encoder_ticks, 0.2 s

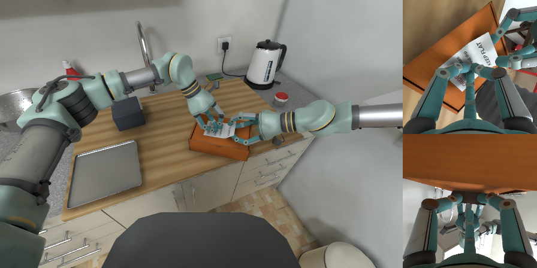R joints 111 54 -133 118 -15 7 29, 501 -117 125, 35 80 -50, -78 54 32, 34, tips 0 -25 147, 22 13 147, -22 12 147. L joints 88 18 -86 79 -92 82 -73, 525 -56 111, -15 -52 -84, -24 -80 55, 4, tips 0 10 146, 8 -5 146, -9 -5 147. Torso joints 398. Base. Head 0 47. Camera 105 -1 523, 68 0 -73, 0 -100 0
3312,2661,531,3387,1876,2129,2379,34,0,-25,147,22,13,147,-22,12,147,3046,2249,1067,2949,999,2984,1223,4,0,10,146,8,-5,146,-9,-5,147,398,0,0,2048,2048,2582

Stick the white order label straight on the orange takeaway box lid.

3318,2669,527,3386,1872,2141,2375,34,0,-25,147,22,13,147,-22,12,147,3041,2247,1063,2946,996,2982,1222,18,0,10,147,14,-16,151,-17,-10,151,398,0,0,2048,2046,2581
